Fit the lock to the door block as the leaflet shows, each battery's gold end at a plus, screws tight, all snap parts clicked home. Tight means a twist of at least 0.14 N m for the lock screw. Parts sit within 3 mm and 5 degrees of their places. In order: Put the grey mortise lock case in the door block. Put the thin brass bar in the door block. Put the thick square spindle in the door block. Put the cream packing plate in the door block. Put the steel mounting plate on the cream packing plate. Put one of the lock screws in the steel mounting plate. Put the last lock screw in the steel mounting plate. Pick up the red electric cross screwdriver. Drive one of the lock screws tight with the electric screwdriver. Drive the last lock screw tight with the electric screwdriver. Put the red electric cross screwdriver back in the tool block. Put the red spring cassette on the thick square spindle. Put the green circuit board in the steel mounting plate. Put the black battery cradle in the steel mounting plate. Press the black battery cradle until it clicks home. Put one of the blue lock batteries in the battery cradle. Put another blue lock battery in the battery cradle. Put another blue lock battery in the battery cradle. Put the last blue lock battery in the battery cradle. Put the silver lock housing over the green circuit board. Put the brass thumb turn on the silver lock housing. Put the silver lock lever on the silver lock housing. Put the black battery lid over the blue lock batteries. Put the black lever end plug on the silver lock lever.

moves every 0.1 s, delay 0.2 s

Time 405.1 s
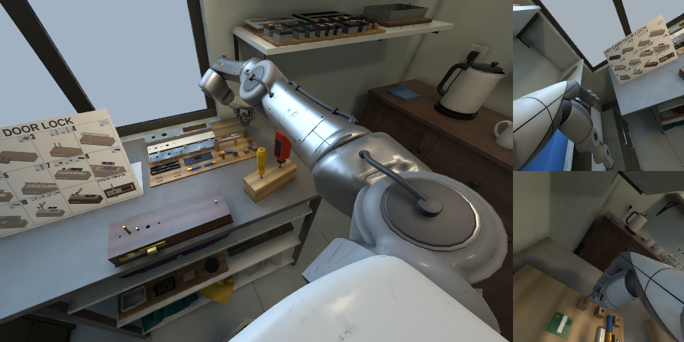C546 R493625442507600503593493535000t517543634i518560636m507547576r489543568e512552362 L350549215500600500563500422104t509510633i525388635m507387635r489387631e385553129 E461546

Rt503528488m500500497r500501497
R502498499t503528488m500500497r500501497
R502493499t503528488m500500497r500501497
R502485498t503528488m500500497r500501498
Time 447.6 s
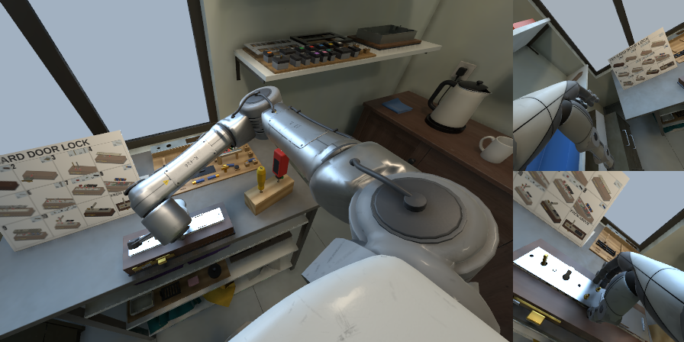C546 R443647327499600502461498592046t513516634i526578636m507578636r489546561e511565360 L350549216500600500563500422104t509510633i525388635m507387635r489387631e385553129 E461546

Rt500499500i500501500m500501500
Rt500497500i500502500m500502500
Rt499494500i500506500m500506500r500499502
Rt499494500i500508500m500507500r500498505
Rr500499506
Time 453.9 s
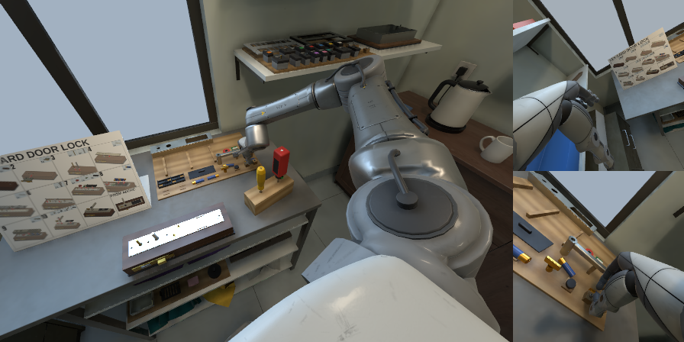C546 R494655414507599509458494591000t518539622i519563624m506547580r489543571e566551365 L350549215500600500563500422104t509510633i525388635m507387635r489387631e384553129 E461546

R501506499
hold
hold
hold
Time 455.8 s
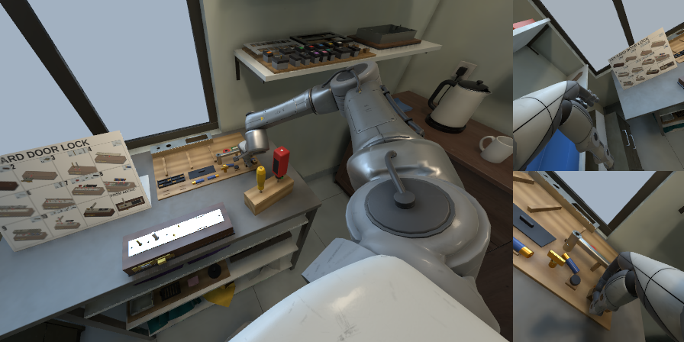C546 R494658414507599510458494591000t518541622i519559624m507547573r489544565e566553365 L350549215500600500563500422104t509510633i525388635m507387635r489387631e384553129 E461546

R501489499
R501488499
R500488499
R500492500
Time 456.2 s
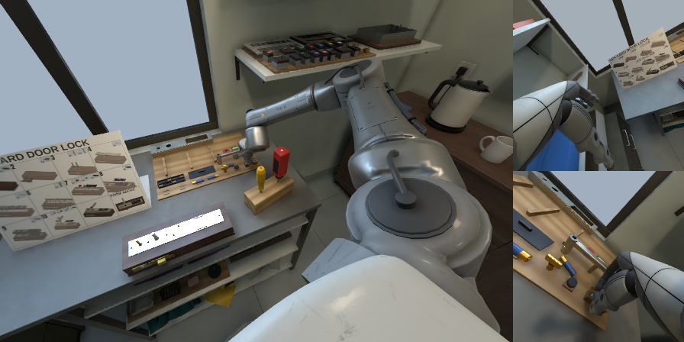C546 R494654414507599510458494591000t518542622i519560624m507547572r489545564e567550365 L350549215500600500563500422104t509510633i525388635m507387635r489387631e384553129 E461546

Rt500503499i500498498
Rt500503499m500500501r500500501
R501499499t500503499
Rt500503499
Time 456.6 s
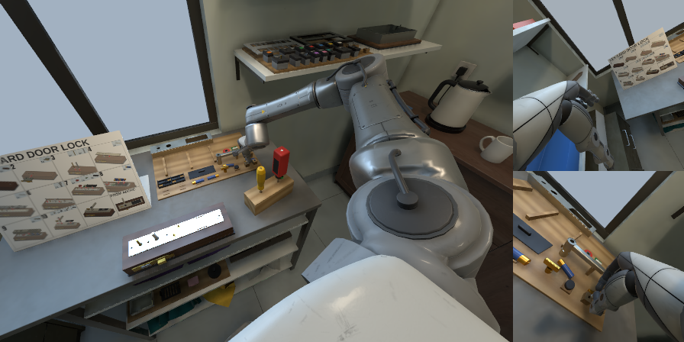C546 R494652414507599510458494591000t518542622i519560623m507547572r489545564e567549365 L350549215500600500563500422104t509510633i525388635m507387635r489387631e384553129 E461546

R501496499
R500494498
R499491497
R497490495
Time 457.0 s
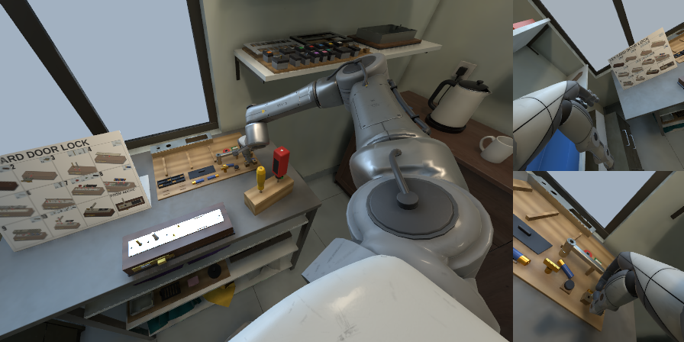C546 R494650414507599510458494591000t518542622i519560623m507547573r489545565e568549365 L350549215500600500563500422104t509510633i525388635m507387635r489387631e384553129 E461546

R494490491
R491491487
R487492483
R485492480501500501500
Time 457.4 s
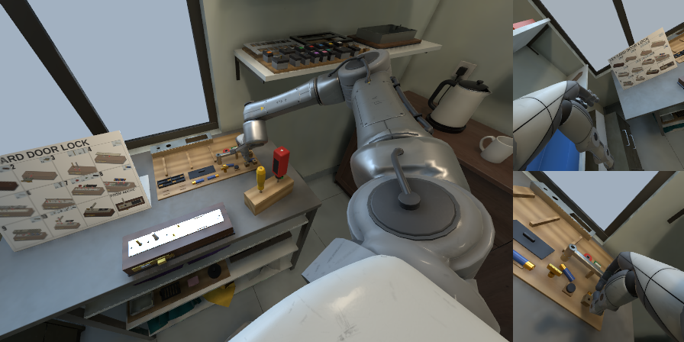C546 R491647411507599510458494591000t518542622i519560623m507547573r489545565e568547365 L350549215500600500563500422104t509510633i525388635m507387635r489387631e384553129 E461546

R483491478
R482491476
R481492475
R481492474500500501500
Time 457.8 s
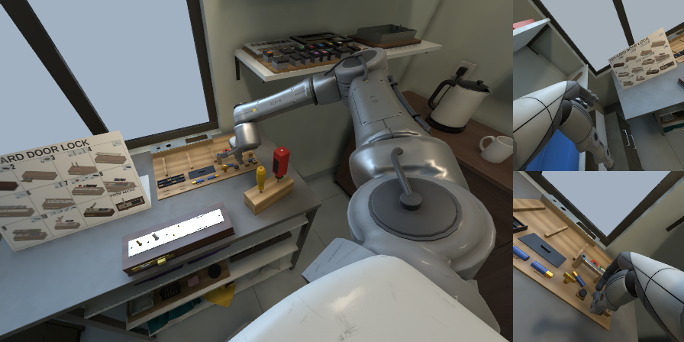C546 R484643402505599511458492591000t518542622i519560623m507547573r489545565e565546366 L350549215500600500563500422104t509510633i525388635m507387635r489387631e384553129 E461546

R480492474
R480492474500500501500
R480493474e480501503
R481494475500500501500e479501503
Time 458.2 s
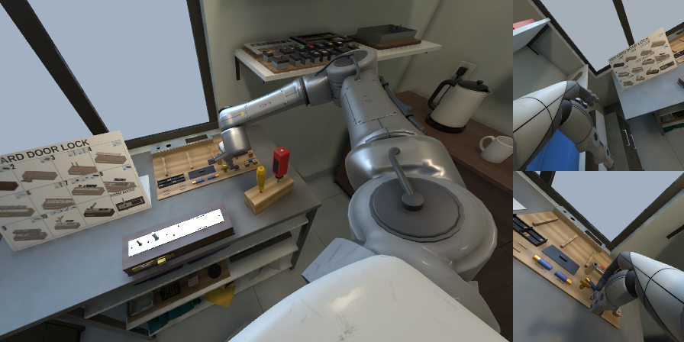C546 R475640391504599511458492591000t518542622i519560623m507547573r489545565e559547367 L350549215500600500563500422104t509510633i525388635m507387635r489387631e384553129 E461546

R481494474e480501502
R481494474500499501500e478501502
R481494474e477503502
R481494474500500501500
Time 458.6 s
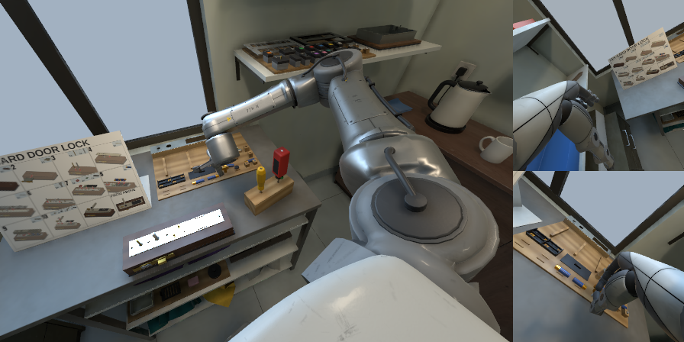C546 R467638380503599511458491590000t518542622i519560623m507547573r489545565e551547368 L350549215500600500563500422104t509510633i525388635m507387635r489387631e385553129 E461546

R480494475
R480495475500500501500
R480495474
R481495474501500501500
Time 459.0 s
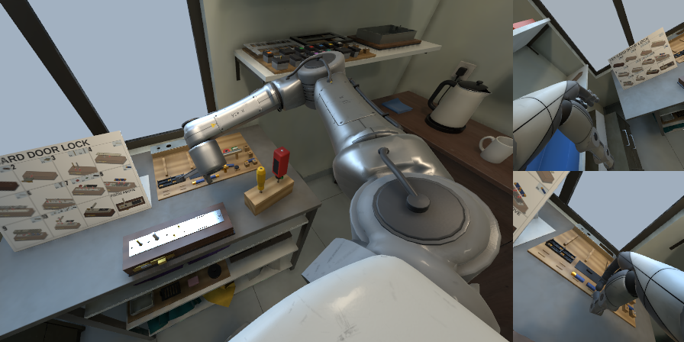C546 R458636370502599512458490590000t518542622i519560623m507547573r489545565e542549368 L350549215500600500563500422104t509510633i525388635m507387635r489387631e385553129 E461546

R481496474
R481496474500499501500
R480495474500499501500
R481495474500500501500
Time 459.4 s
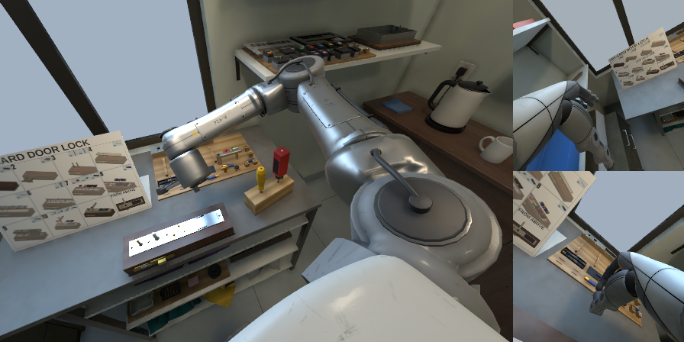C546 R449634359500599512458489590000t518542622i519560623m507547573r489545565e531551367 L350549215500600500563500422104t509510633i525388635m507387635r489387631e385553129 E461546

R481496474500500501500
R481497474500500501500
R481497475501500501500
R480497475
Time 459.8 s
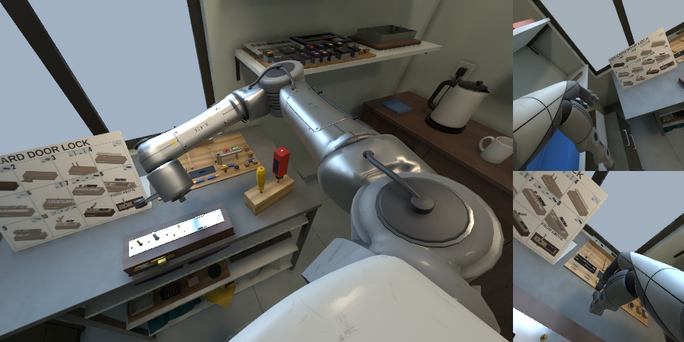C546 R440633348499599512458488590000t518542622i519560623m507547573r489545565e519553364 L350549215500600500563500422104t509510633i525388635m507387635r489387631e385553129 E461546

R480497474500500502500
R481498474
R481499474
R481500474501500501500
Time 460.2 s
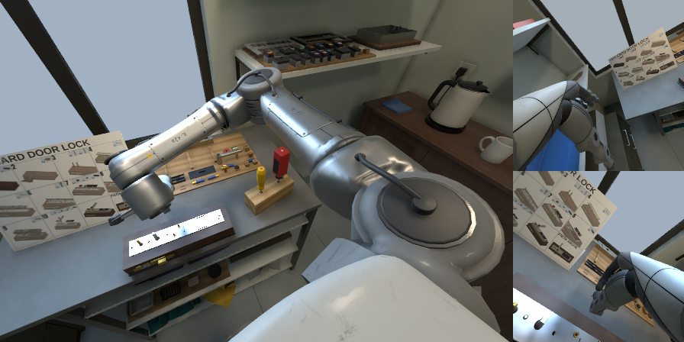C546 R432632337497599513458487590000t518542622i519560623m507547573r489545565e507555360 L350549216500600500563500422104t509510633i525388635m507387635r489387631e385553129 E461546

R481500474
R481501474500499502500
R481502474
R481504475
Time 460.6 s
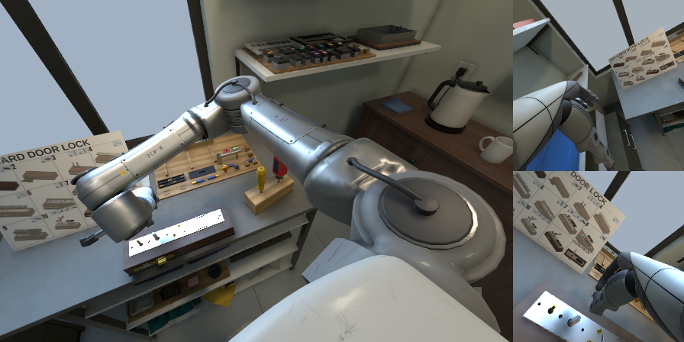C546 R423632326496599513458486590000t518542622i519560623m507547573r489545565e495557354 L350549216500600500563500422104t509510633i525388635m507387635r489387631e385553129 E461546

R482505477501500501500e474504481
R485506479e475499481
R489509484500500501500e480501483
R492511488t499503499i500497500m500500501
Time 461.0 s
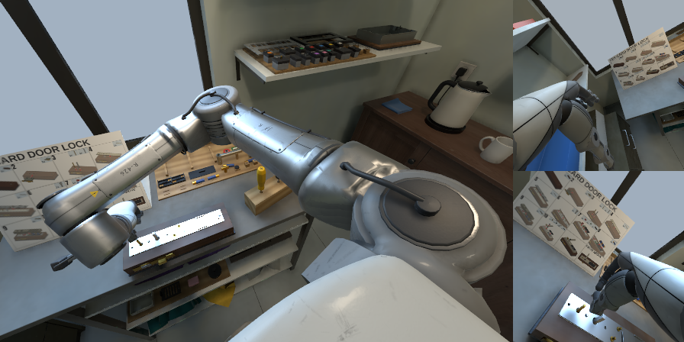C546 R415635316495599514458485590000t518542622i519560623m507547573r489545565e484559346 L350549216500600500563500422104t509510633i525388635m507387635r489387631e385553129 E461546

R496511492500500501500t499503499
R498510495t499503499
R499508497t499503499
R500507499t499503499i501496498
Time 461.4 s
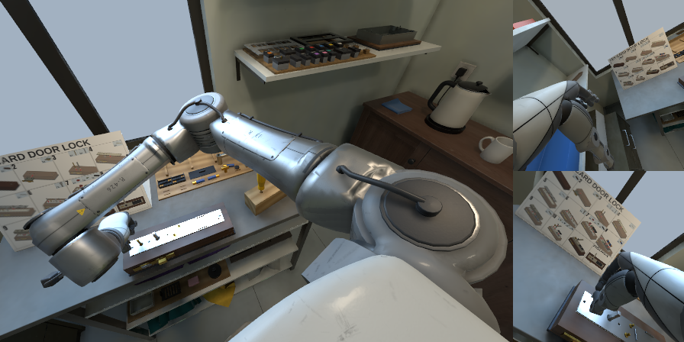C546 R412640313494599514459485590000t518542622i519560624m507547573r489545565e480561342 L350549216500600500563500422104t509510633i525388635m507387635r489387631e385553129 E461546

Rt499503499
Rt499503499
R502499500t499503499
Rt499503499
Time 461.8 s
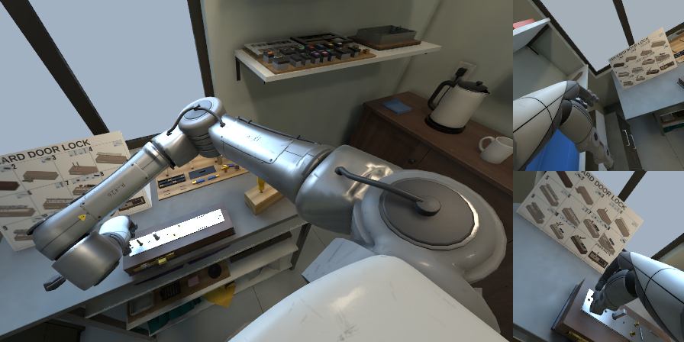C546 R412642312494599514459485590000t518542622i519560624m507547573r489545565e480563341 L350549216500600500563500422104t509510633i525388635m507387635r489387631e385553129 E461546

Rt499503499
Rt499503499
Rt499503499
R502499501t499503499
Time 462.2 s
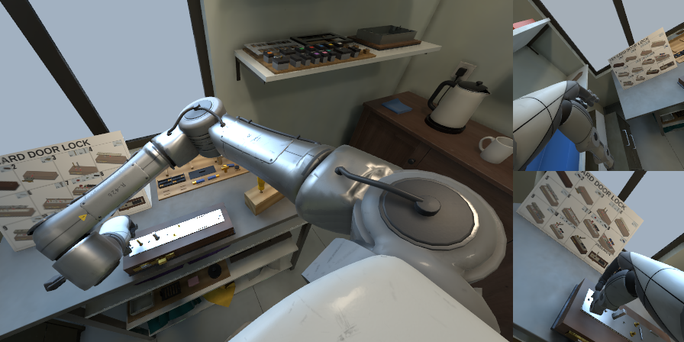C546 R412642312494599514459485590000t518542622i519560624m507547573r489545565e480563341 L350549216500600500563500422104t509510633i525388635m507387635r489387631e385553129 E461546

Rt499503499
Rt499503499
Rt499503499
Rt499503499
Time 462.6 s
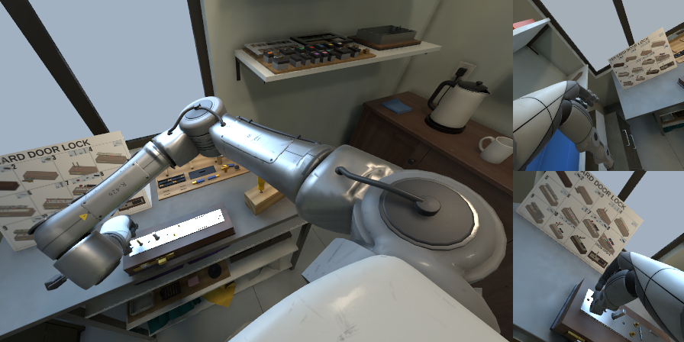C546 R412642313494599514459485590000t518542622i519560624m507547573r489545565e480563342 L350549216500600500563500422104t509510633i525388635m507387635r489387631e385553129 E461546

R502499499498499502500t499503499
R503499499495499505500t499503499
R504500499495499506500t499503499
R503502500497499504500t499503499
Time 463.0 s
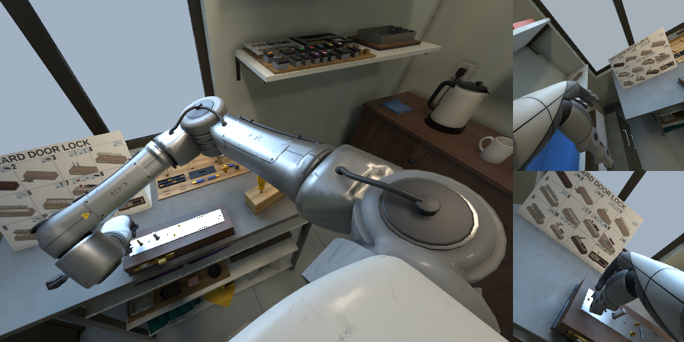C546 R412642312491599511458486590000t518542622i519560624m507547573r489545565e482563343 L350549216500600500563500422104t509510633i525388635m507387635r489387631e385553129 E461546

R501504500t499503499
R501504499t499503499
R501502499t499503499
Rt499503499
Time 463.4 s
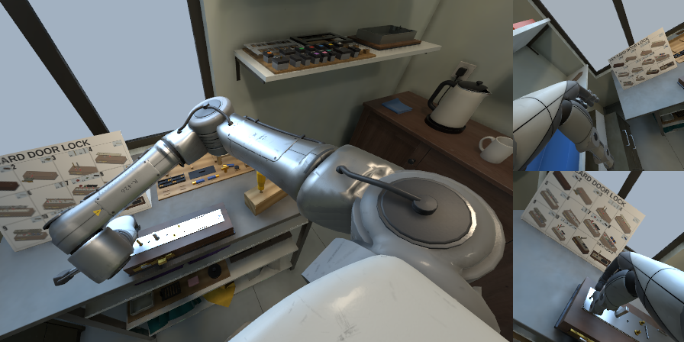C546 R412644312488599508458487590000t518542622i519560624m507547573r489545565e484564344 L350549216500600500563500422104t509510633i525388635m507387635r489387631e385553129 E461546

Rt499503499
Rt499503499
Rt499503499
R501500500t499503499
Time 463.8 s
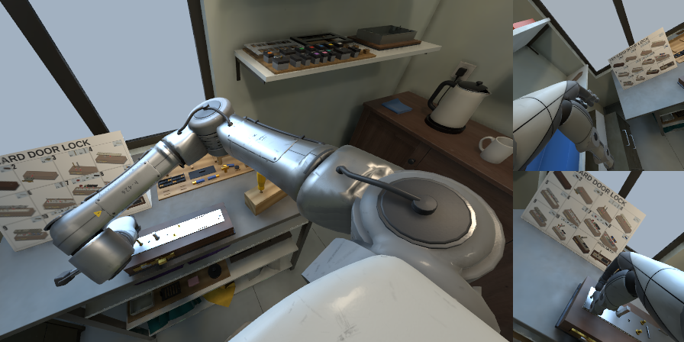C546 R412644312488599508458487590000t518542622i519560624m507547573r489545565e484564344 L350549216500600500563500422104t509510633i525388635m507387635r489387631e385553129 E461546

Rt499503499
R502501500t499503499
R502501500t499503499
R501501500t499503499
R501501500t499503499
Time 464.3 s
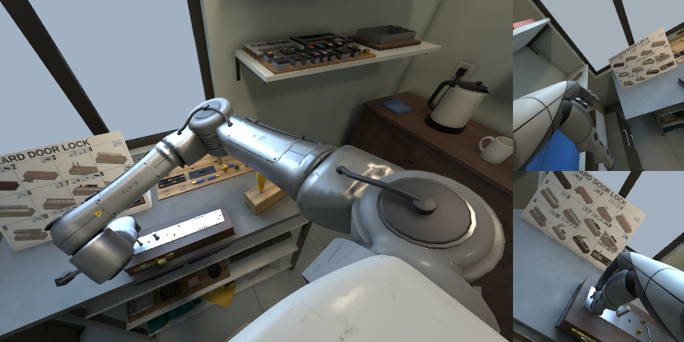C546 R412644312488599508458487590000t518542622i519560624m507547573r489545565e484565344 L350549216500600500563500422104t509510633i525388635m507387635r489387631e385553129 E461546

R501501500t499503499
Rt499503499
Rt499503499
Rt499503499
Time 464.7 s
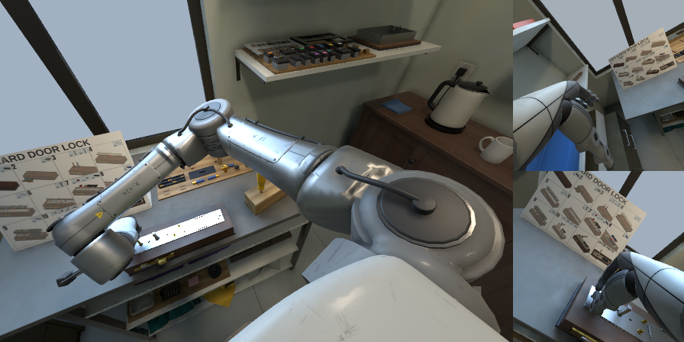C546 R412645312488599508458487590000t518542622i519560624m507547573r489545565e484565344 L350549216500600500563500422104t509510633i525388635m507387635r489387631e385553129 E461546

Rt499503499
R501500500t499503499
R501501500t499503499
R502502500t499503499
R502503500t499503499
Rt499503498
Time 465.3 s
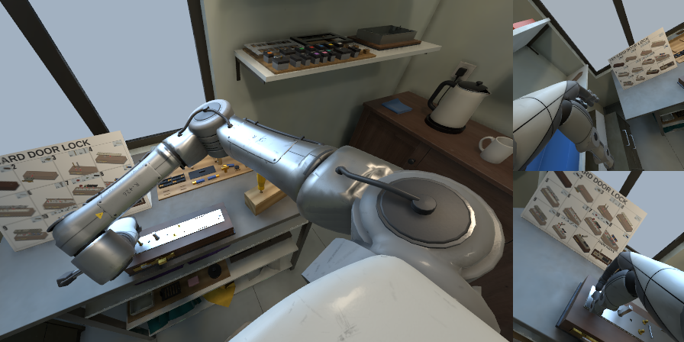C546 R412646312488599508458487590000t518542623i519560624m507547573r489545565e484566344 L350549216500600500563500422104t509510633i525388635m507387635r489387631e385553129 E461546

Rt499503498
R501499499t499503499
Rt499503499
Rt499503499
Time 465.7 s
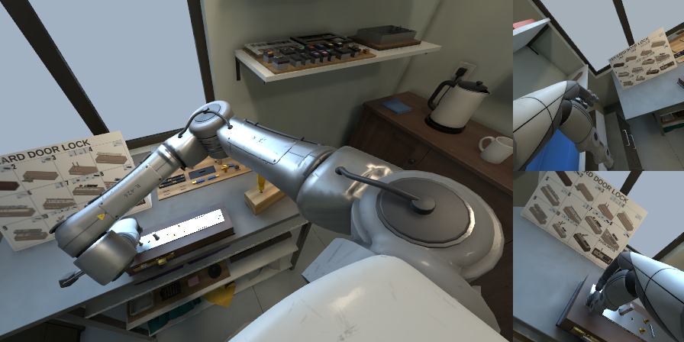C546 R412647312488599508458487590000t518542622i519560624m507547573r489545565e484566344 L350549216500600500563500422104t509510633i525388635m507387635r489387631e385553129 E461546

Rt499502499i500498499
Rt500500499i500500501
Rt500499500i500501500
hold
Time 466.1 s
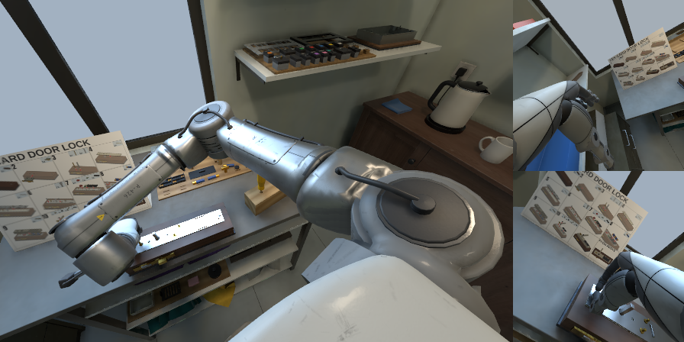C546 R412647312488599508458487590000t518542622i519560624m507547573r489545565e484566344 L350549216500600500563500422104t509510633i525388635m507387635r489387631e385553129 E461546

Rt499497500i499503499m500500502r500499502
Rr500499504
Rt500498500m500501504r500499505
Ri500501500m500500502r500499504
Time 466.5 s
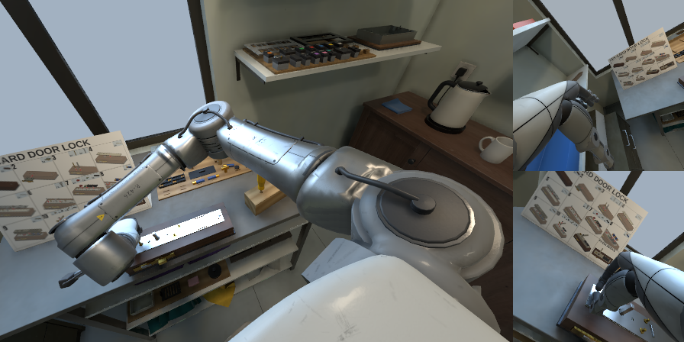C546 R412647312488599508458487590000t518540622i519562624m507547574r489544566e484566344 L350549216500600500563500422104t509510633i525388635m507387635r489387631e385553129 E461546

Rm500500502
Rm500500502
Rm500500502r500500501
Rm500500502
Rm500500502
R501496500
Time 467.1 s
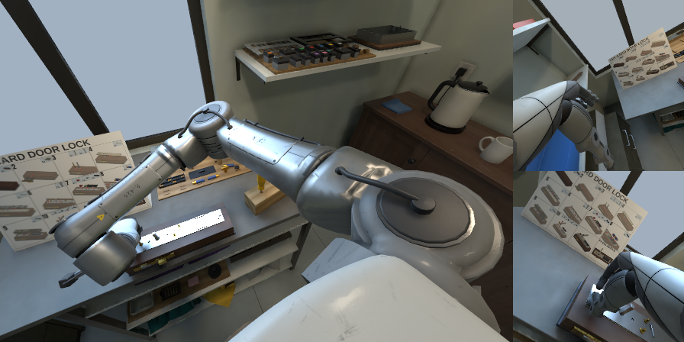C546 R412647312488599508458487590000t518539622i519563624m507547579r489543571e484566344 L350549216500600500563500422104t509510633i525388635m507387635r489387631e385553129 E461546

R501490500
R504481504
R509474509500501500500
R517471518500503499500
R526472528500505498500e525482521
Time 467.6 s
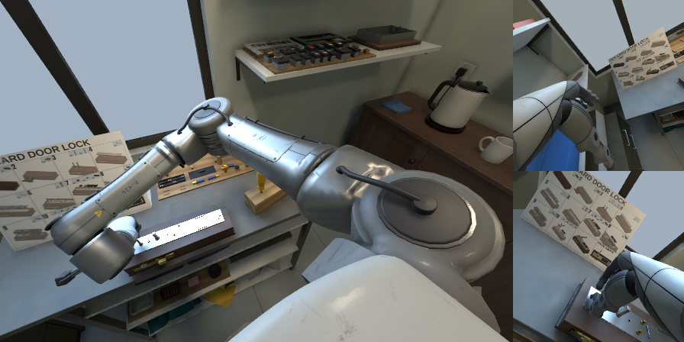C546 R413641313488599508458487590000t518539622i519563624m507547580r489543571e486561346 L350549216500600500563500422104t509510633i525388635m507387635r489387631e385553129 E461546

R532477535500506498500
R535483539500506498500
R535488540500506497500
R536491541500506497500
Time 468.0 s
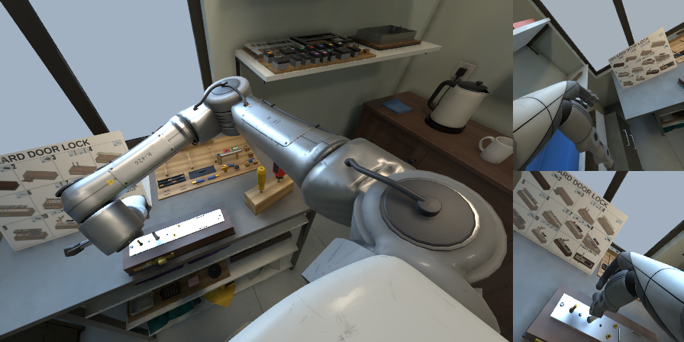C546 R424631325490599509464488593000t518539622i519563624m507547580r489543571e498553356 L350549216500600500563500422104t509510633i525388635m507387635r489387631e385553129 E461546

R536493541500506497500
R536495541500506497500
R536497541500506498500
R536499541500507498500
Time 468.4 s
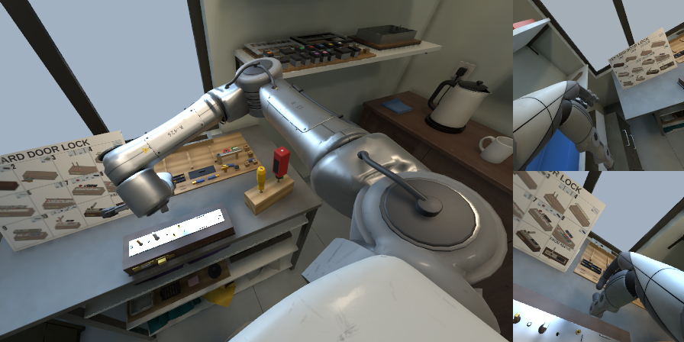C546 R439627343494599509472489595000t518539622i519563624m507547580r489543571e516548363 L350549216500600500563500422104t509510633i525388635m507387635r489387631e385553129 E461546

R537500541500507497500
R537501541500506497500
R536502541500506498500
R536503541500506498500
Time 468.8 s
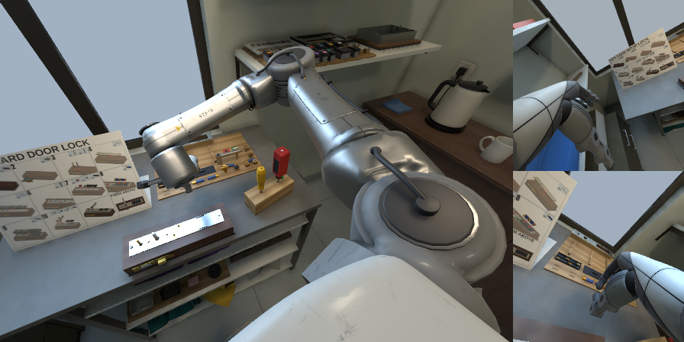C546 R454627360499600509481491598000t518539622i519563624m507547580r489543571e533544367 L350549215500600500563500422104t509510633i525388635m507387635r489387631e385553129 E461546

R536504541500506498500
R536506541500506498500
R536507541500506498500
R536507541499507498500
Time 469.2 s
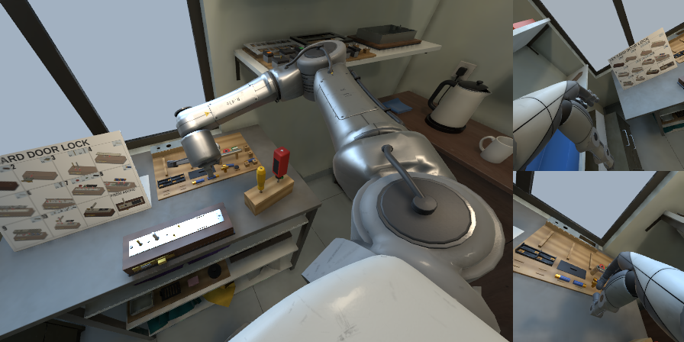C546 R468629378503600509489491599000t518539622i519563624m507547580r489543571e548543368 L350549215500600500563500422104t509510633i525388635m507387635r489387631e385553129 E461546

R536509540499507498500
R535510540500506498500
R535512540500505499500
R535514540500506499500
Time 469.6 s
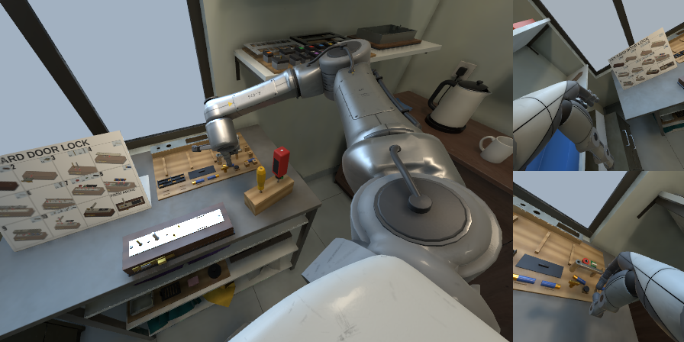C546 R483633395507600507498493600000t518539622i519563624m507547580r489543571e559543367 L350549215500600500563500422104t509510633i525388635m507387635r489387631e385553129 E461546

R534517538500506498500
R531521535500505498500
R524522527500504499500
R516521517
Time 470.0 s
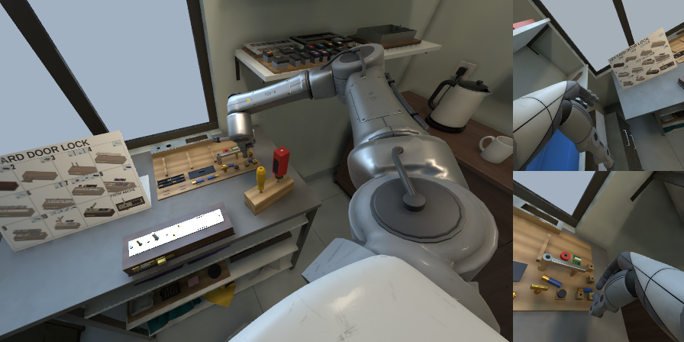C546 R497640412510599505506494600000t518539622i519563624m507547580r489543571e564546366 L350549215500600500563500422104t509510633i525388635m507387635r489387631e384553129 E461546

R508518508501501500500
R503513503
R501508500
hold
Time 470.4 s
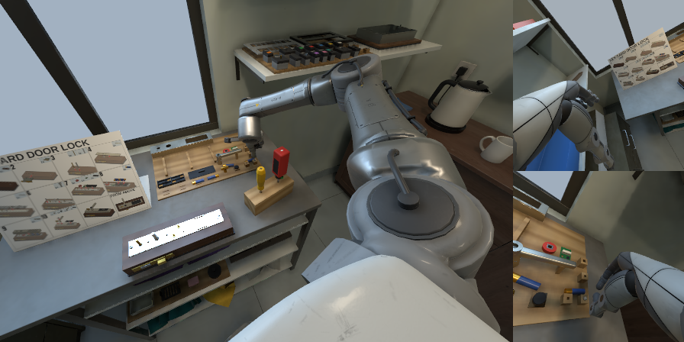C546 R503648418511599505509494599000t518539622i519563624m507547580r489543571e564551366 L350549215500600500563500422104t509510633i525388635m507387635r489387631e384553129 E461546

hold
hold
hold
hold
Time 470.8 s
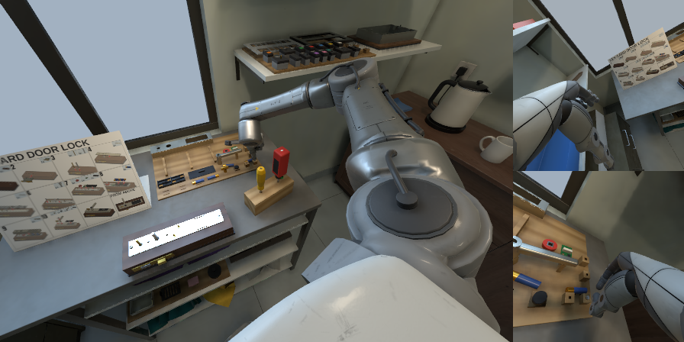C546 R503650418511599505509494599000t518539622i519563624m507547580r489543571e564551366 L350549215500600500563500422104t509510633i525388635m507387635r489387631e384553129 E461546

R500500499
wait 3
R501502499
R501505499
R501509499
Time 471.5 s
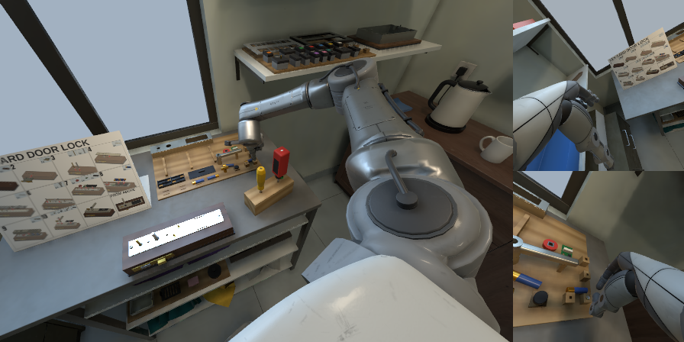C546 R503650418511599505509494599000t518539622i519563624m507547580r489543571e563552366 L350549215500600500563500422104t509510633i525388635m507387635r489387631e384553129 E461546

R501511499
R501512499500501500500
R501512500
R501509500
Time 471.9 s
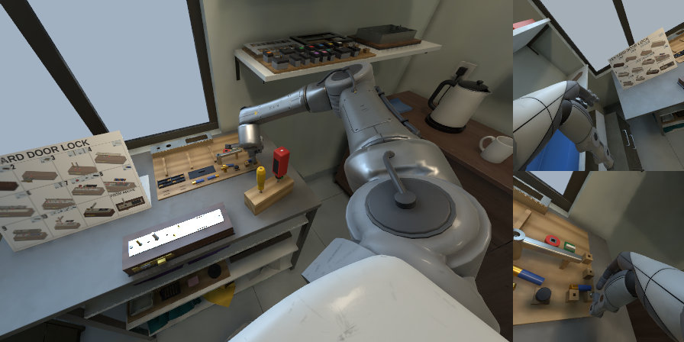C546 R503655418511599505510494599000t518539622i519563624m507547580r489543571e562554366 L350549215500600500563500422104t509510633i525388635m507387635r489387631e384553129 E461546

R501505499
hold
R501500499
hold
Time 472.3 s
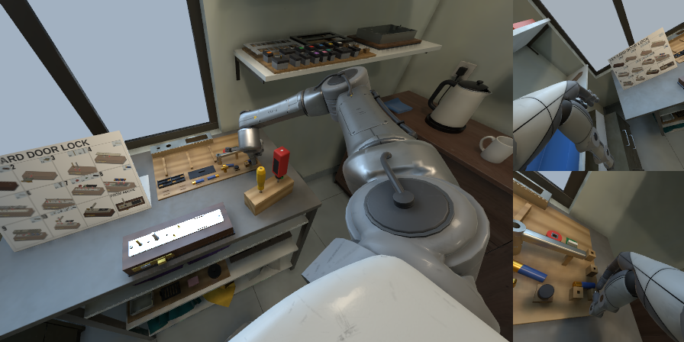C546 R503658418511599505510494599000t518539622i519563624m507547580r489543571e561556366 L350549215500600500563500422104t509510633i525388635m507387635r489387631e385553129 E461546

hold
Rt500503500i500496500
Rt501504500i501495500
Ri501495500
Rt500504501i500497500
Rt500502499i500497498
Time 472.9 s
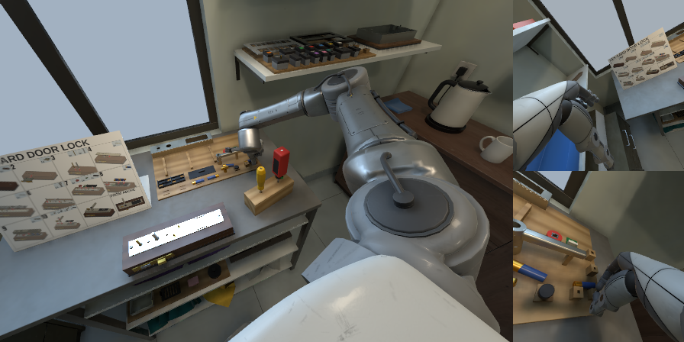C546 R503658418511599505510494599000t518541622i519560624m507547580r489543571e561556366 L350549215500600500563500422104t509510633i525388635m507387635r489387631e384553129 E461546

Rt500503498i500496497m500500497r500500497
R501501500t500503498
Rm500500496r500500497
Rm500500497r500500497
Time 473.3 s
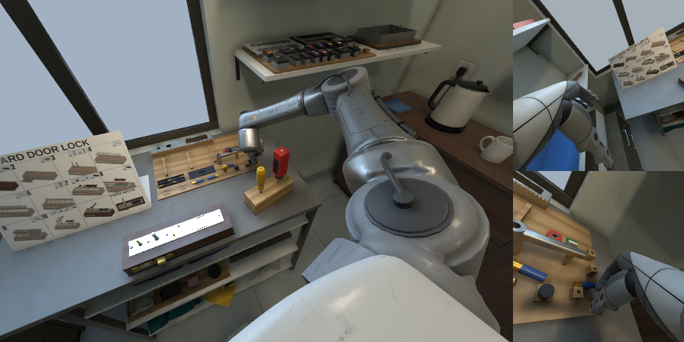C546 R503658418511599505510494599000t518541622i519560623m507547578r489543569e561556366 L350549215500600500563500422104t509510633i525388635m507387635r489387631e384553129 E461546

R501498499i500497499m500500497r500500497
R501495499m500500497r500501497
R501492500
R501490500m500500498r500501498
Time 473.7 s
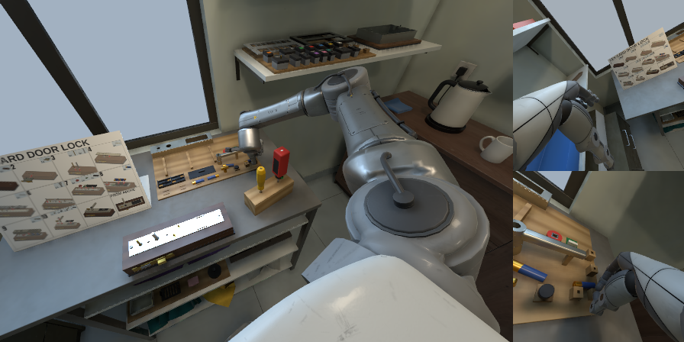C546 R503657418511599505510494599000t518542622i519560624m507547574r489544565e561556366 L350549215500600500563500422104t509510633i525388635m507387635r489387631e385553129 E461546

R501488499
R500488499
R500490500
R501495500
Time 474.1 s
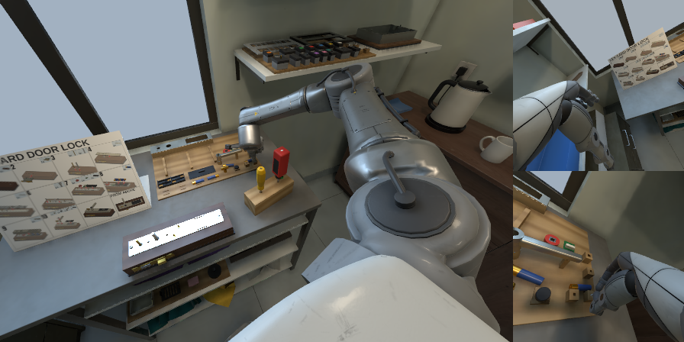C546 R503653418511599505510494599000t518542622i519560624m507547572r489545564e562553366 L350549215500600500563500422104t509510633i525388635m507387635r489387631e384553129 E461546

hold
hold
hold
R501496499
R500493498
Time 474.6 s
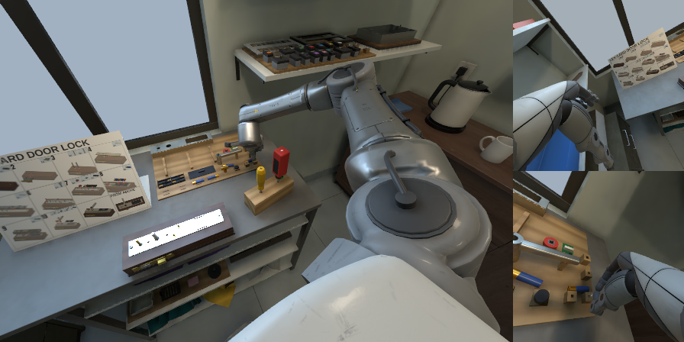C546 R503652418511599505510494599000t518542622i519560624m507547572r489545564e563553366 L350549215500600500563500422104t509510633i525388635m507387635r489387631e384553129 E461546

R499491497r500500501
R497490495
R494491491500500501500
R492492487m500500501
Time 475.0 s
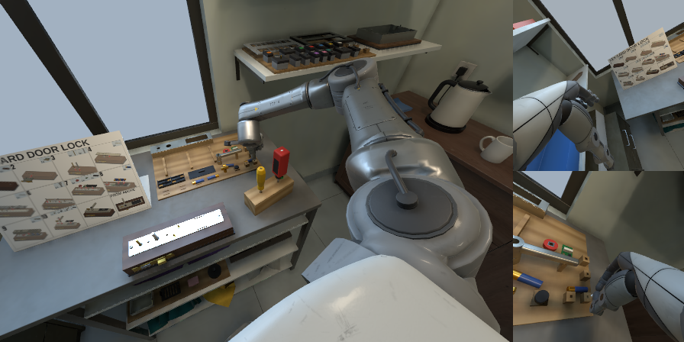C546 R502649417511599505510494599000t518542622i519560624m507547572r489545564e563551366 L350549215500600500563500422104t509510633i525388635m507387635r489387631e384553129 E461546

R489493483
R487493480501500500500
R484493476501500501500
R483493474
